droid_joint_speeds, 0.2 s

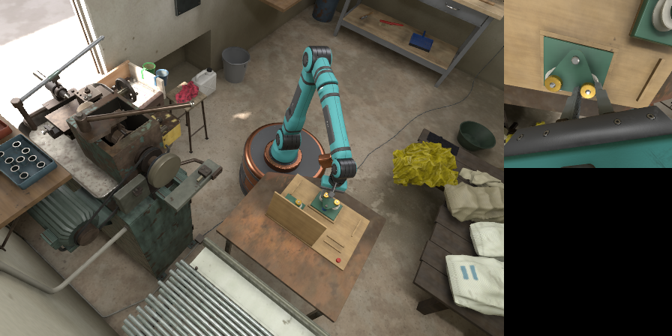R joints -46 -4 114 0 70 -159, 433 386 874, 0 0 -100, 42 -91 0, 26. Base. Camera 1303 383 2077, -52 -25 -82, -58 80 13

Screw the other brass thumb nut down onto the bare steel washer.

[0.00, 0.00, 0.00, -0.01, 0.01, 1.01, 1.00, 0.000, 0.000, 0.00]
